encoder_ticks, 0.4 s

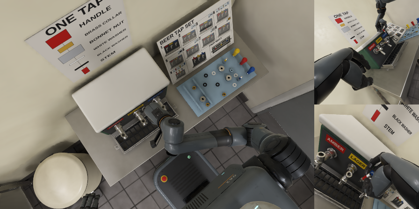R joints 6 20 -51 120 -17 -86 57, 455 -44 1029, 5 0 -100, 100 -5 5, 0, tips 17 34 107, 24 53 109, 6 45 64, -14 43 57. L joints -40 41 9 93 -49 58 69, 330 371 977, 37 -39 -84, -61 59 -53, 22, tips 17 -27 123, 25 -66 124, 6 -66 125, -14 -66 121. Torso joints 842. Base. Camera 316 44 2107, 15 -13 -98, -65 -76 0
2114,2277,1471,3419,1857,1065,2701,0,17,34,107,24,53,109,6,45,64,-14,43,57,1595,2514,2151,3102,1495,2708,2829,22,17,-27,123,25,-66,124,6,-66,125,-14,-66,121,842,0,0,2048

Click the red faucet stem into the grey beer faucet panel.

2278,2172,1356,3274,1867,989,2840,0,18,39,105,25,49,107,6,44,64,-13,43,57,1595,2514,2151,3102,1495,2708,2828,22,17,-27,123,25,-66,124,6,-66,125,-14,-66,121,843,0,0,2048
